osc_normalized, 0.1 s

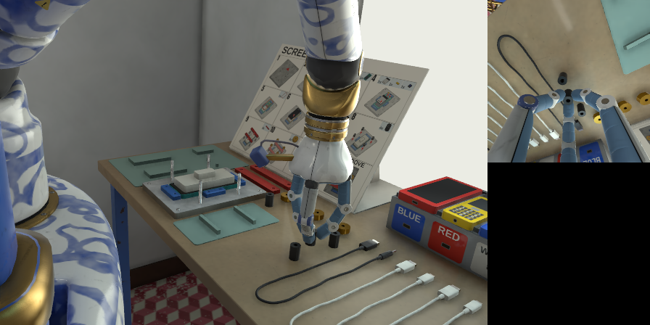R 63 -427 42, 0 0 -100, 71 -70 0, 11, tips 0 -15 146, 12 7 146, -11 6 147. Base. Camera -441 -117 359, 88 -33 -35, -33 -94 6

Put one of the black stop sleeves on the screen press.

[0.112, 0.078, 0.035, -0.004, -0.005, 0.125, 1.00, 0.000, 0.000, 0.000, 0.000, 0.000, 0.000, 0.000, 0.000, 0.000, 0.000, 0.000, 0.000]
